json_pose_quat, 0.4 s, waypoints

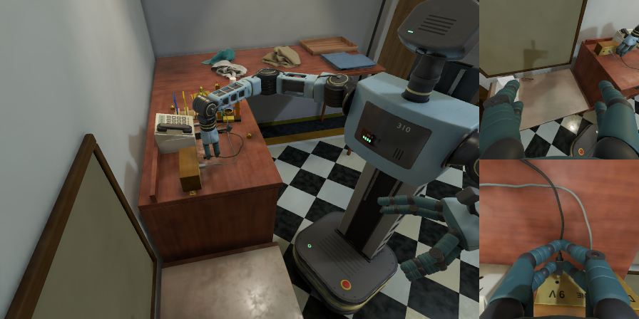R 495 -444 49, -1 0 -100, 29 96 -1, 0, tips 18 -2 131, 19 7 132, -19 11 130, -19 -11 130. L 429 218 288, 63 -54 -56, -62 -78 6, 112, tips 19 66 131, 19 -66 131, -19 -66 131, -19 66 131. Base. Camera 808 276 715, -39 -63 -67, -84 54 -2
{"right": {"position": [0.495, -0.444, 0.049], "rotation": [0.007, -0.145, -0.989, 0.002], "gripper": 0.000, "thumb": [0.018, -0.002, 0.131], "index": [0.019, 0.007, 0.132], "middle": [-0.019, 0.011, 0.130], "ring": [-0.019, -0.011, 0.130]}, "left": {"position": [0.429, 0.218, 0.288], "rotation": [0.179, 0.838, -0.277, 0.434], "gripper": 0.112, "thumb": [0.019, 0.066, 0.131], "index": [0.019, -0.066, 0.131], "middle": [-0.019, -0.066, 0.131], "ring": [-0.019, 0.066, 0.131]}, "base": [0.000, 0.000, 0.000]}

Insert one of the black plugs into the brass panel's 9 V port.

{"right": {"position": [0.510, -0.451, 0.049], "rotation": [0.019, -0.162, -0.987, 0.000], "thumb": [0.018, 0.027, 0.109], "index": [0.019, -0.036, 0.096], "middle": [-0.019, -0.027, 0.101], "ring": [-0.019, 0.028, 0.101]}}
